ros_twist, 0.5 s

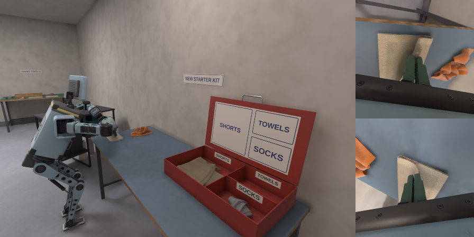R 498 -110 890, 39 28 -88, -81 -34 -47, 1. L 497 133 892, 49 -15 -86, 87 0 50, 4. Base. Camera -10 -1946 1561, 56 78 -26, 81 -58 1

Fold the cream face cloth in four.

right_twist: {linear: {x: -0.049, y: 0.005, z: -0.011}, angular: {x: -0.06, y: -0.10, z: 0.11}}
right_gripper: {position: 0.000}
left_twist: {linear: {x: -0.040, y: 0.006, z: -0.008}, angular: {x: 0.04, y: -0.06, z: 0.03}}
left_gripper: {position: 0.006}
cmd_vel: {linear: {x: 0.000, y: 0.000}, angular: {z: 0.000}}
